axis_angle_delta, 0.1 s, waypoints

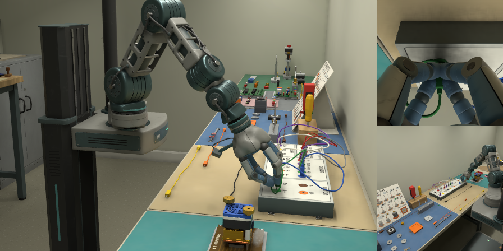R 578 -321 73, 53 0 -85, 60 71 37, 7, tips 0 -9 156, 9 0 156, 0 17 155, -19 0 157. Base. Camera 617 -1551 525, -21 95 -24, 98 22 1

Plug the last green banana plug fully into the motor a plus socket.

position: 0.0 0.0 -0.1; rotation: 0.00 1.00 -0.08 1.1; gripper: 0.0; thumb: 0.0 1.7 -1.1; index: -2.6 0.0 -1.9; middle: 0.0 -2.4 -1.5; ring: 2.7 0.0 -1.7
base: 0.0 0.0 0.0
